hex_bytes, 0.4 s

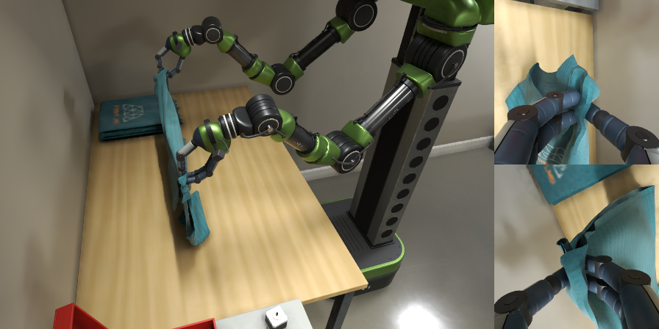R -301 564 1201, -55 80 -22, 83 56 -7, 2, tips 0 -10 144, 12 9 148, -12 10 146. L -138 567 638, -55 80 -22, -81 -58 -7, 0, tips 0 12 145, 12 -5 147, -12 -5 146. Base. Camera 1716, 1 64 77, 100 -1 0

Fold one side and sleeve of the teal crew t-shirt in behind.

8027F48078047F5803FFF8008008008008008008008008007F580B809800800800FFF800800800800800800800800800800800800
